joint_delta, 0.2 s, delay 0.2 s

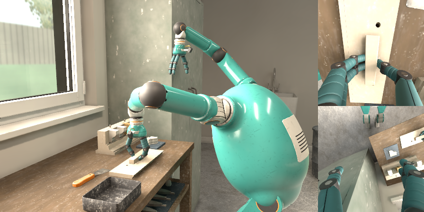R joints 154 47 -79 70 127 -115 -24, 437 -54 398, 0 0 -100, 0 100 0, 126, tips 0 -75 146, 12 74 147, -12 74 147. L joints 92 110 -74 129 -80 75 58, 367 376 33, -1 0 -100, 95 30 -1, 19, tips 0 18 145, 12 -18 146, -12 -18 146. Torso joints 402. Base. Camera -485 1278 448, 62 -77 -15, -78 -63 0

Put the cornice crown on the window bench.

R500499500498500500499500 L495504498502499489496499t500501500i500499500m500499500 B500500500
